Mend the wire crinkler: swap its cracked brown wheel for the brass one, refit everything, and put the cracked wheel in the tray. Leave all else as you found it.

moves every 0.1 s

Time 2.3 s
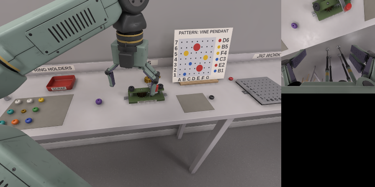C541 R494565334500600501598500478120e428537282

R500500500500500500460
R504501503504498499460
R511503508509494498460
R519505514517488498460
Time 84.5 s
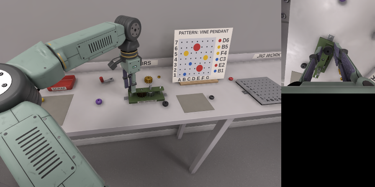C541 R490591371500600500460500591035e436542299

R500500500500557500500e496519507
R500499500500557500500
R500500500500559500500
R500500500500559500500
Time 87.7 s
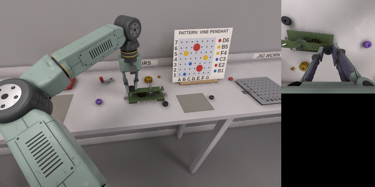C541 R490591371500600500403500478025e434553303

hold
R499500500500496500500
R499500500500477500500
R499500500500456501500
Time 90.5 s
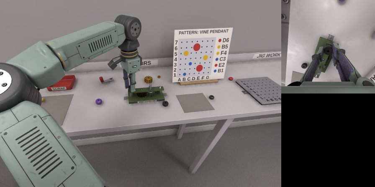C541 R490591371500600500451500587024e436541299

hold
R499498500
hold
hold
R499492499500505500500
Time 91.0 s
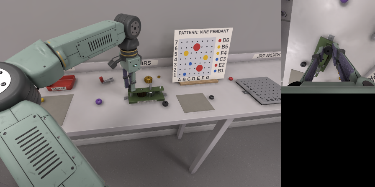C541 R490590371500600500449500586024e436541299

R499485498500513500500
R497483494500528500500e497504499
R496487491500542500500e493511499
R494492490500550500500
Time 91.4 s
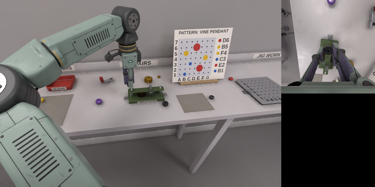C541 R489584368500600500484500599024e435542298

R495495489500554500500
R495498489500554500500
R494500490500553501500
R494500490500553501500e493504493
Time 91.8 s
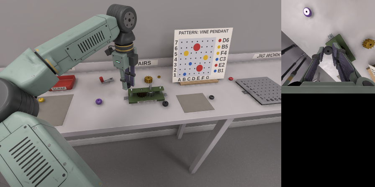C541 R487583364500600501558499582024e431548297

R495500489500554500500e494503493
R495501489499553500500e494498489
R494503489499554500500e493503491
R494509489500554500500e492501488
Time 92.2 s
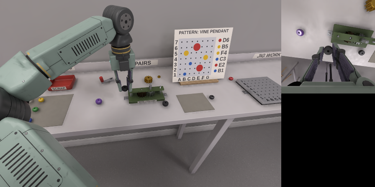C541 R484583359500600500598500517024e428548293

R495518490500552500500e490507489
R495526491500547500500e491506488
R496530493500540500500e491511491
R497530495500527500500
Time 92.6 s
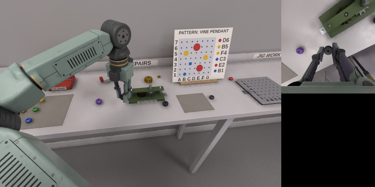C541 R482593356500600501588500452024e424552288

R499528496500516500500
R499522498500508500500
R500516500
R500510500
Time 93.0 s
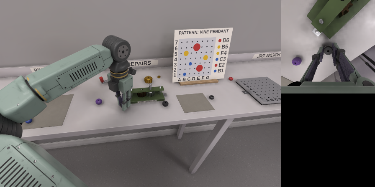C541 R482603355500600500579500439024e422558288

R500506500
hold
R500501500500500500517
hold
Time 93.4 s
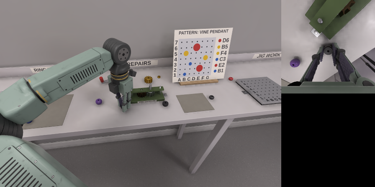C541 R482605355500600500579500439025e422558288

hold
hold
hold
hold
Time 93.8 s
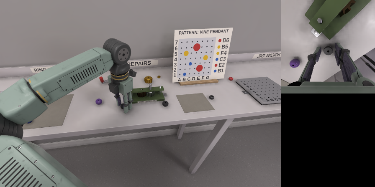C541 R482605355500600500579500439042e422558288

hold
hold
R500487501
R501473501500501500497
R506459504500505500500
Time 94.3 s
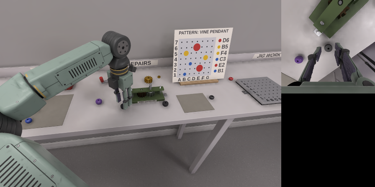C541 R482597355500600500578500438039e423556288

R513455509500512500500
R525461518500522500500
R536472526500531500500
R541486530500536500500
